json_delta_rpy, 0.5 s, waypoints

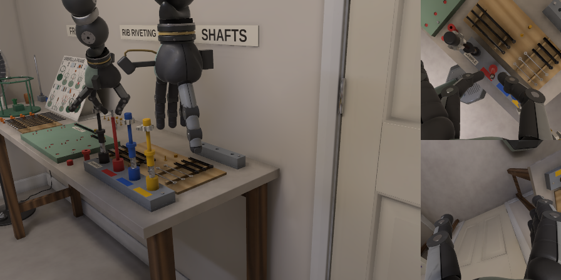R 483 -374 274, 0 0 -100, 0 100 0, 126, tips 0 -75 145, 23 74 147, 0 74 147, -23 74 147. L 403 99 214, 12 36 -92, 89 -46 -7, 21, tips 0 21 145, 23 -102 130, 0 -19 147, -23 -103 129. Base. Camera 325 -989 465, 30 90 -32, 94 -33 -4

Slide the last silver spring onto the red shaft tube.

{"right": {"position": {"x": -0.2, "y": 0.0, "z": 0.1}}, "left": {"position": {"x": 5.2, "y": 75.8, "z": 40.4}, "rotation": {"roll": 0.8, "pitch": -0.6, "yaw": -0.7}, "grip": 0.20, "thumb": {"thumb_x": 0.0, "thumb_y": 2.0, "thumb_z": 0.0}, "index": {"index_x": 0.0, "index_y": 0.1, "index_z": 0.0}, "middle": {"middle_x": 0.0, "middle_y": -2.0, "middle_z": 0.0}, "ring": {"ring_x": 0.0, "ring_y": 0.5, "ring_z": 0.3}}, "base": {"forward": 0.2, "left": 0.0, "turn_left": 0.0}}
